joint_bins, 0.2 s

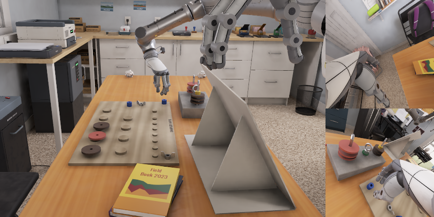R joints 66 79 -96 58 147 -84 -128, 499 -615 71, 0 1 -100, -26 97 1, 28, tips 15 28 134, 25 73 136, 7 73 136, -11 43 71. L joints 62 65 -31 120 65 -98 57, 638 284 388, 0 0 -100, -100 0 0, 104, tips 9 10 133, 25 -112 135, 6 -113 135, -11 -113 131. Torso joints 654. Base. Camera 864 626 453, -27 -90 -34, -96 28 2

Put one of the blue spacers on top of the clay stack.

127 128 128 129 128 129 128 70 128 128 128 128 128 128 128 128 128 128 128 128 128 128 128 128 128 128 128 255 128 128 128 128 128 128 128 128 128 128 128 128 128 128 128 128
